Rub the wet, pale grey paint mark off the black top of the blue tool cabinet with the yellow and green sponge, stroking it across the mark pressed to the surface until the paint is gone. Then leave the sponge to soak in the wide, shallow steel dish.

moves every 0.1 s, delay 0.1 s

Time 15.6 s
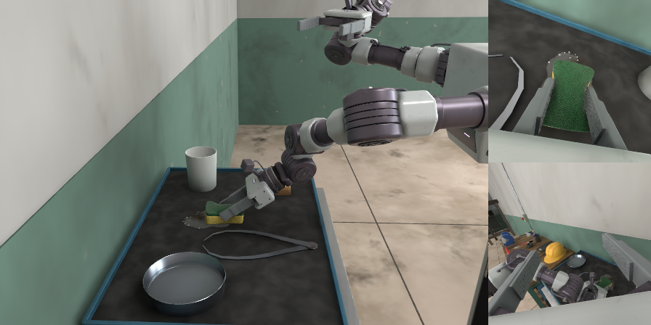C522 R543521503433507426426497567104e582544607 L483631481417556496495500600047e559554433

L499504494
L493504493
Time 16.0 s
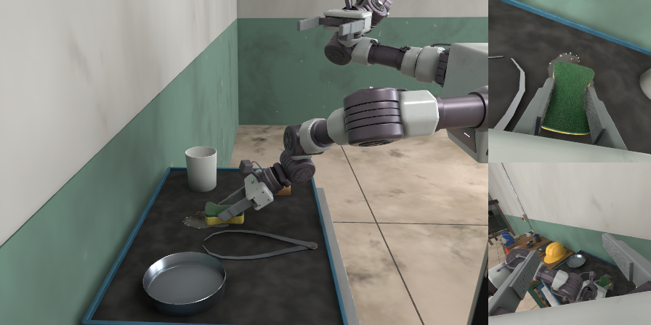C522 R543521503433507426426497567104e582544607 L481631480417556496496500600047e559554432

L467504492
L467503493
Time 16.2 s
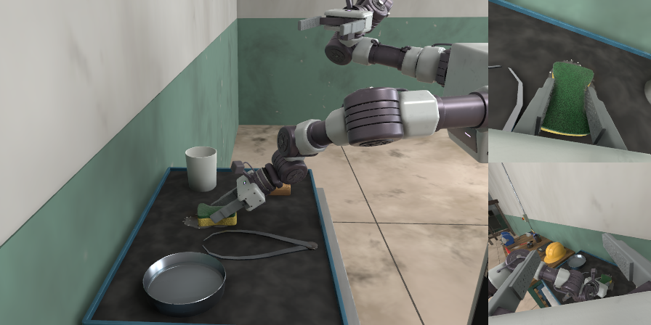C522 R543521503433507426426497567104e582544607 L475632478417556496495500600047e559554433

L474503493
L483503493
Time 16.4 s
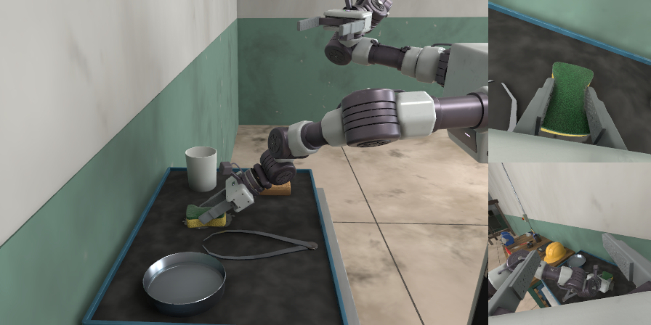C522 R543521503433507426426497567104e582544607 L469632477418556496495500600047e558555435

L492503494
L498503495
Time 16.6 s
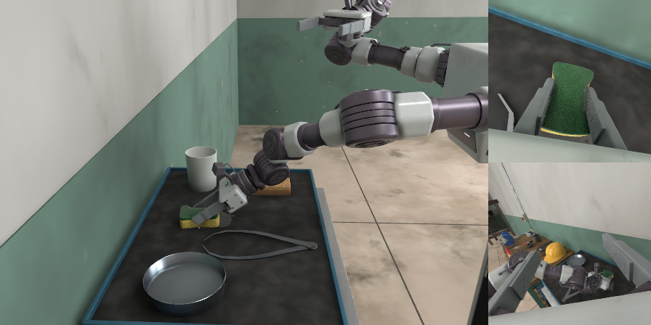C522 R543521503433507426426497567104e582544607 L466631476418556496495500600047e558556436

hold
hold
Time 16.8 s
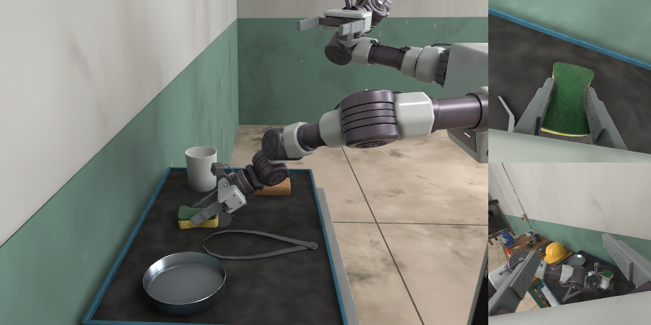C522 R543521503433507426426497567104e582544607 L465631476418556496496500600047e558556436

hold
hold
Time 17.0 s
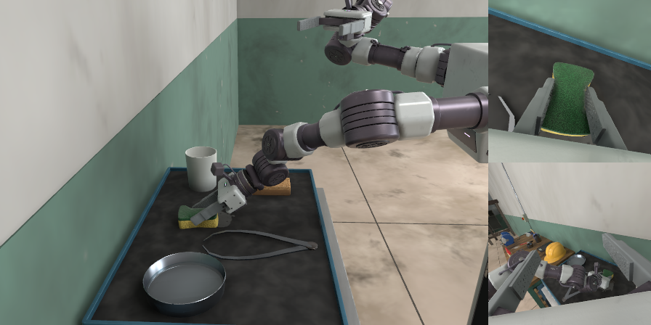C522 R543521503433507426426497567104e582544607 L465631476417556496496500600047e558556436

hold
hold
